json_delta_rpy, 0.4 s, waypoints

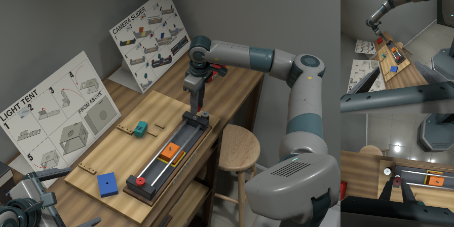R 482 -610 929, 0 0 -100, 13 99 0, 28. L 528 17 1153, -8 -78 -62, -81 41 -41, 128. Base. Camera 92 439 1983, 31 -65 -70, -90 -43 0

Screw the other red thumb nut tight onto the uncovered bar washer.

{"right": {"position": {"x": -0.4, "y": 0.2, "z": -21.0}, "rotation": {"roll": 0.0, "pitch": -0.1, "yaw": 0.0}, "grip": 0.00}, "left": {"position": {"x": 0.0, "y": 0.1, "z": 0.0}}}
